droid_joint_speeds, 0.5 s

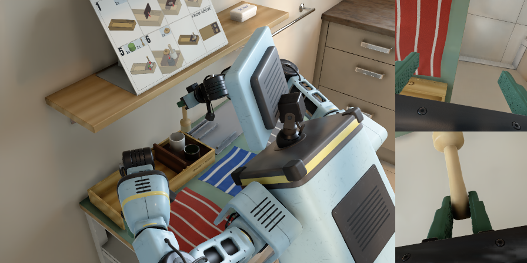R joints 142 18 -82 99 55 -91 79, 632 -31 226, 79 -1 -61, 1 100 0, 22. L joints 60 116 3 126 125 -97 33, 328 407 194, 0 0 -100, 0 100 0, 110. Torso joints 245. Base. Camera -299 819 1052, 57 -56 -61, -72 -69 -4

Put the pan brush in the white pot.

[0.02, -0.26, -0.03, -0.21, -0.01, -0.01, 0.05, 0.88, 0.00, 0.00, 0.00, 0.00, 0.00, 0.00, 0.00, 0.00, 0.001, 0.000, 0.000, 0.000]
